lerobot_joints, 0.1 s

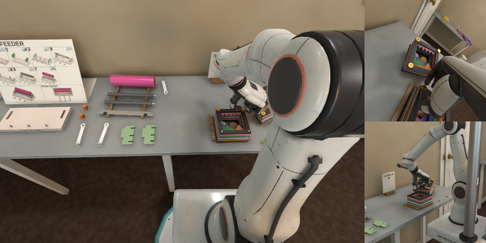R joints -1 8 121 -63 71 96, 513 -118 860, -1 1 -100, 2 -100 -1, 7, tips 24 46 154, 25 87 156, 9 61 105, -14 57 93, -31 56 83. Torso joints 417. Base. Head 0 54. Camera 14 156 1473, 58 0 -81, 0 -100 0
{"j1.pos": -1.5, "j2.pos": 8.1, "j3.pos": 121.0, "j4.pos": -62.6, "j5.pos": 70.7, "j6.pos": 96.2, "grip.pos": 5, "thumb_x.pos": 24.2, "thumb_y.pos": 46.0, "thumb_z.pos": 154.4, "index_x.pos": 25.0, "index_y.pos": 86.9, "index_z.pos": 156.2, "middle_x.pos": 8.7, "middle_y.pos": 61.5, "middle_z.pos": 104.9, "ring_x.pos": -14.1, "ring_y.pos": 57.5, "ring_z.pos": 93.4, "little_x.pos": -30.8, "little_y.pos": 56.4, "little_z.pos": 83.5, "t1.pos": 416.6, "forward.pos": 0.0, "left.pos": 0.0, "turn_left.pos": 0.0, "pan.pos": -0.1, "tilt.pos": 54.4}

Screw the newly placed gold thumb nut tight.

{"j1.pos": 1.3, "j2.pos": 0.3, "j3.pos": 130.5, "j4.pos": -64.7, "j5.pos": 50.8, "j6.pos": 86.8, "grip.pos": 1, "thumb_x.pos": 24.7, "thumb_y.pos": 49.6, "thumb_z.pos": 153.9, "index_x.pos": 25.5, "index_y.pos": 83.9, "index_z.pos": 155.7, "middle_x.pos": 8.8, "middle_y.pos": 61.9, "middle_z.pos": 104.6, "ring_x.pos": -14.2, "ring_y.pos": 57.5, "ring_z.pos": 93.2, "little_x.pos": -30.1, "little_y.pos": 56.0, "little_z.pos": 84.2, "t1.pos": 416.6, "forward.pos": 0.0, "left.pos": 0.0, "turn_left.pos": 0.0, "pan.pos": -0.1, "tilt.pos": 54.3}
